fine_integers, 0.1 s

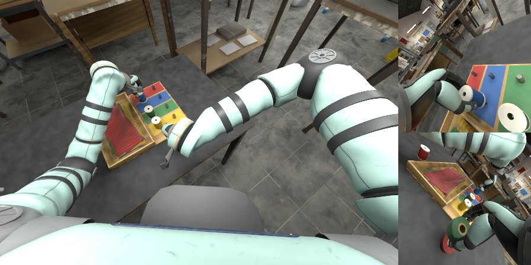R 340 113 108, 0 0 -100, 76 66 0, 45, tips 13 6 104, 18 63 105, 3 64 105. L 559 289 97, 0 0 -100, -100 -9 0, 29, tips 12 -17 105, 17 -59 105, 4 -59 105. Base. Camera 142 5 582, 44 3 -90, 5 -100 -1
34045,11311,10753,13022,28549,-11,4461,1328,626,10447,1844,6331,10531,338,6363,10492,55875,28886,9665,-23145,21243,-28,2911,1243,-1734,10453,1735,-5903,10492,365,-5908,10499,0,0,0

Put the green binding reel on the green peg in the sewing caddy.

34036,11329,10759,13027,28550,5,2967,1419,2426,10258,1704,5130,10249,359,5798,10371,55859,28874,9685,-23143,21242,-53,1444,1379,-3431,10050,1738,-4917,10245,327,-5385,10303,7,-8,0
